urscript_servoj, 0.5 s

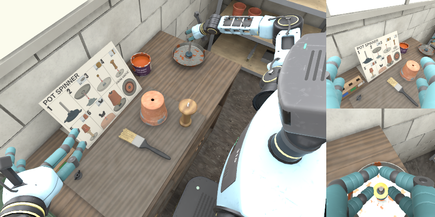R joints 38 89 -59 81 63 -30 132, 511 -656 166, 60 -34 -72, -49 -87 -1, 0, tips 19 -10 128, 19 6 126, -19 18 130, -19 -17 130. L joints 47 46 5 115 -91 90 -90, 489 228 517, 59 -68 -43, -72 -69 9, 112, tips 19 66 131, 19 -66 131, -19 -66 131, -19 66 131. Torso joints 801. Base. Camera 198 257 935, 25 -47 -85, -89 -46 -1
servoj([0.6545, 1.5535, -1.0263, 1.4160, 1.1052, -0.5247, 2.2961]) # right
rq_move(255) # right
set_thumb([0.019, -0.010, 0.128]) # right
set_index([0.019, 0.006, 0.126]) # right
set_middle([-0.019, 0.018, 0.130]) # right
set_ring([-0.019, -0.017, 0.130]) # right
servoj([0.8161, 0.8026, 0.0957, 2.0149, -1.5860, 1.5785, -1.5774]) # left
rq_move(0) # left
set_thumb([0.019, 0.066, 0.131]) # left
set_index([0.019, -0.066, 0.131]) # left
set_middle([-0.019, -0.066, 0.131]) # left
set_ring([-0.019, 0.066, 0.131]) # left
set_torso([0.801])
set_base([0.000, 0.000, 0.0000])

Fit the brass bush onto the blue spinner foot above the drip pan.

servoj([0.6126, 1.4606, -1.0500, 1.3142, 1.0347, -0.4474, 2.3343]) # right
set_index([0.019, 0.005, 0.126]) # right
set_middle([-0.019, 0.005, 0.126]) # right
set_ring([-0.019, -0.005, 0.126]) # right
set_base([0.000, 0.000, 0.0001])
